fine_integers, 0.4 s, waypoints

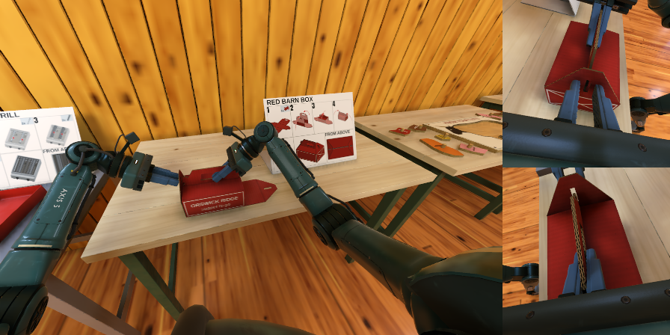R 559 -35 911, 2 77 -64, 100 -3 0, 4. L 562 90 928, 0 -85 -53, -100 0 -1, 19. Base. Camera 113 -24 1263, 78 -22 -59, -27 -96 0
55910,-3487,91130,-17279,-16703,-8143,390,56240,8977,92802,16065,-16124,8946,1900,0,0,0

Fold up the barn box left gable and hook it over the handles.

55718,-3430,90833,-17337,-16659,-8096,538,56315,8856,92685,16066,-16103,8943,1900,5,8,3
